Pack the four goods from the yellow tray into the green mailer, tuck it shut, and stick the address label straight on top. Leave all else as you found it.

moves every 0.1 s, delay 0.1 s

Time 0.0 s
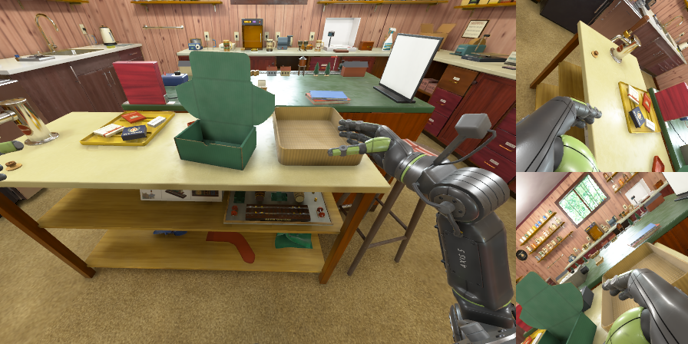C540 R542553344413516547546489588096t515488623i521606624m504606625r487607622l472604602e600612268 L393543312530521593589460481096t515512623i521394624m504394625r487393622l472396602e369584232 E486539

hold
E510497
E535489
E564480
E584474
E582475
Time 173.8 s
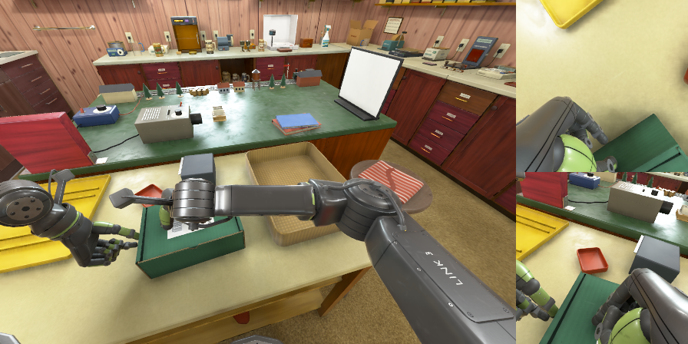C542 R438603315456589486467499595000t521544580i517549625m506543575r490540566l478539560e545568302 L419611310575562526558421520008t515470624i515437626m506457575r490460566l479461560e366548236 E510541

R503498501e500493501 L493495495
R506492502e503485502 L490489491t500513500i500488500
R509484502i499505501e506475503 L487481487t501520499i500476500e504497477
R513478502i501496499e511473503 L486474483t501519499i500477500e505499470
R519475503i501494498e517475503 L485467479i500486499
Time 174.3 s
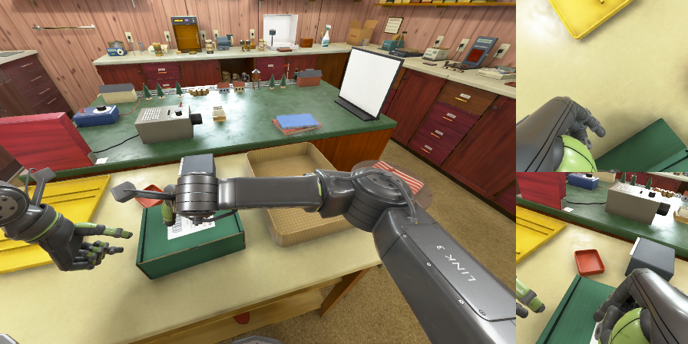C542 R441599316457589485467500595000t521544580i516554626m506543575r490540566l478539560e547562302 L414606305575562526558421520035t515489625i515420626m506457575r490460566l479461560e367546229 E510541

R526473503i501495499e523472500 L486465478t500504499
R535475503e532475499 L488468480
R542477503e538481496 L491474486e506496482
R546481504 L494483491e504503489
R548482504 L497491494
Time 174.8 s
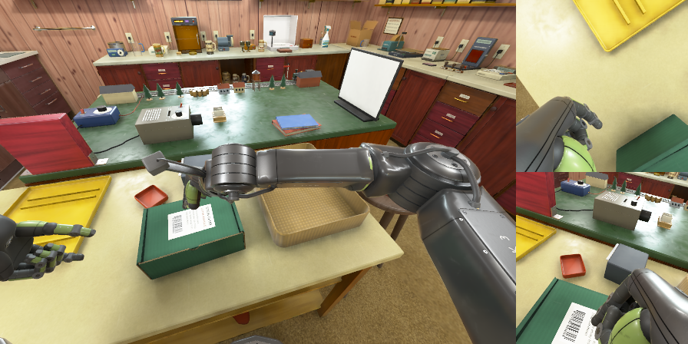C542 R458588318457589486468500595000t521544580i518548624m506543575r490540566l478539560e562550302 L407591296574562526558421520047t515496624i515411625m506457575r490460566l479461560e370545215 E510541

R547479503 L499495498
R545481502
R540484502
R531487502
R521491501
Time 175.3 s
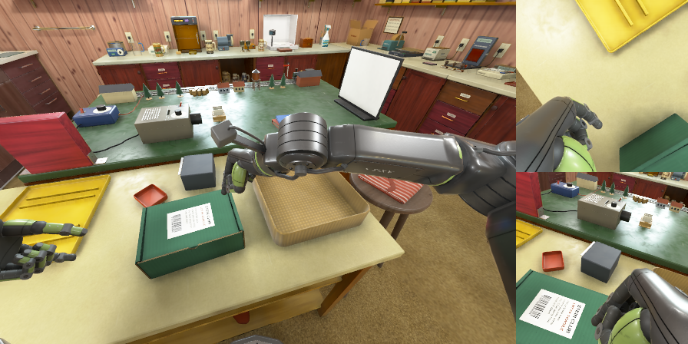C542 R481578320457589485468500595000t521544580i518548625m506543575r490540566l478539560e584546296 L406589295575561526558421520047t515496624i515411625m506457575r490460566l479461560e371546213 E510541

R512495501
R506498500
hold
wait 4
R501500501 L500498499
hold
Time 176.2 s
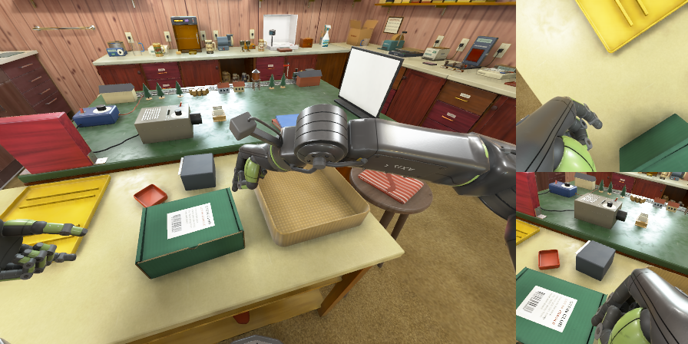C542 R485576320457589485468500595000t521544580i518548625m506543575r490540566l478539560e590545293 L406589295575561526558421520047t515496624i515411625m506457575r490460566l479461560e371546213 E510541

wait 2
Rt500501502i499503501
Rt499500515i499517504m500501511r500499505l500500501
Rt497483537i500536504m499511532r500500524l501498514
Rt495455540i503545500m498540546r498527550l499510538
Rt495449525i504539496m498559536r498554549l494543545
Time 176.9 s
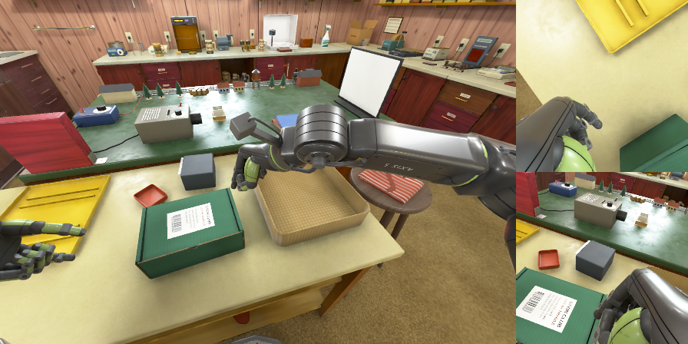C542 R485576321457589485468500595000t520542599i516566629m506544589r490538575l478537564e590545293 L406589295575561526558421520047t515496624i515411625m506457575r490460566l479461560e371546213 E510541

Rt497462506i504524495m499550516r498563527l493562527
Rt499482498m500524502l496552503
Rt500493499m500509500r500518498l500523495
Rm500503500l500509495
Rt500499500
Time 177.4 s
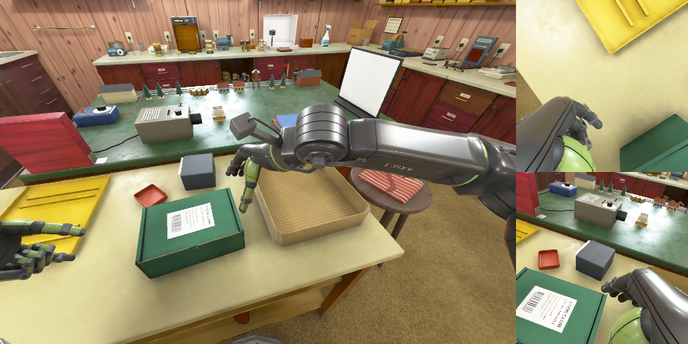C542 R485576321457589485468500595096t515490623i521602626m504604625r487603623l472599605e590545293 L406589295575561526558421520047t515496624i515411625m506457575r490460566l479461560e371546213 E510541

hold
Rl501500500
Rl501499501
hold
Rl500501500
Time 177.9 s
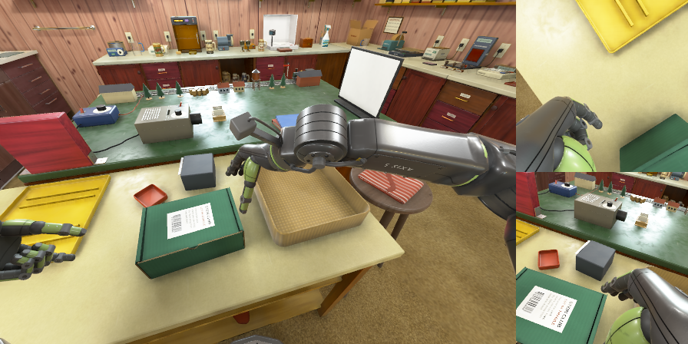C542 R485576321457589485468500595096t515488623i521601626m504606625r488606622l472603603e590545293 L406589295575561526558421520047t515496624i515411625m506457575r490460566l479461560e371546213 E510541

hold
hold
hold
hold
hold
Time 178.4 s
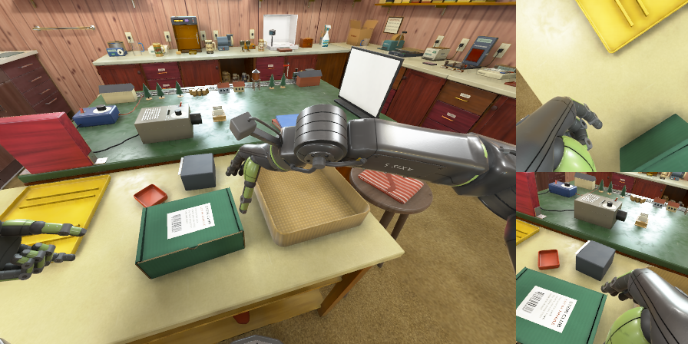C542 R485576321457589485468500595096t515488623i521601626m504606625r488606622l472603603e590545293 L406589295575561526558421520047t515496624i515411625m506457575r490460566l479461560e371546213 E510541

hold
hold
hold
hold
hold
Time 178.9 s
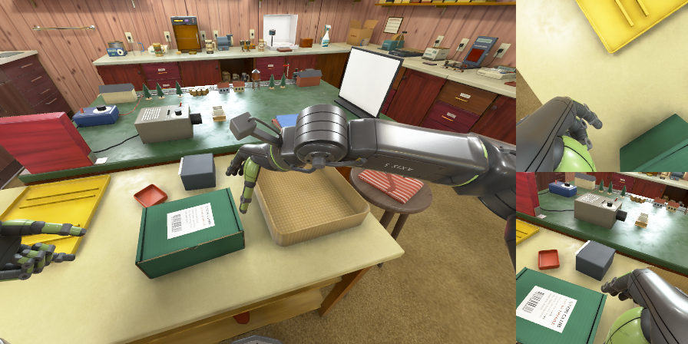C542 R485576321457589485468500595096t515488623i521601626m504606625r488606622l472603603e590545293 L406589295575561526558421520047t515496624i515411625m506457575r490460566l479461560e371546213 E510541

done
